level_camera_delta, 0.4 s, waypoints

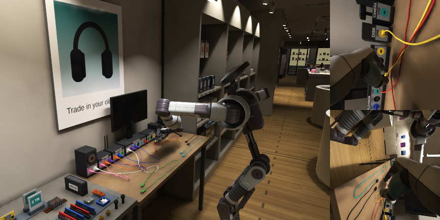R 422 697 2186, -74 66 -8, 0 -12 -99, 16, tips 21 33 153, 23 84 155, 9 54 92. L -70 793 2039, -68 67 -31, 51 13 -85, 2, tips 18 -42 153, 24 -73 156, 9 -55 80. Base. Camera 835, 0 24 97, 100 -1 0

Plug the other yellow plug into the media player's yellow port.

R500500500500500500501t500500500i500500500m500500500 L501493499500500500498t504491498i501511497m500500499 B500500500
